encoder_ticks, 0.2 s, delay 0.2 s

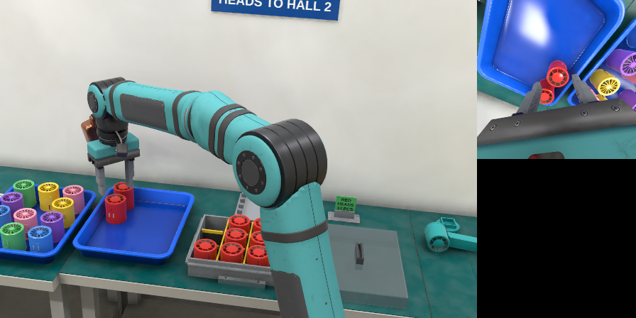R joints -29 18 84 0 78 2, 740 369 97, 0 0 -100, -44 90 0, 60. Camera -534 341 806, 87 -18 -45, -18 -98 4
1723,2248,3007,2046,2935,2073,60

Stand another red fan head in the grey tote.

1721,2252,3020,2046,2914,2074,60
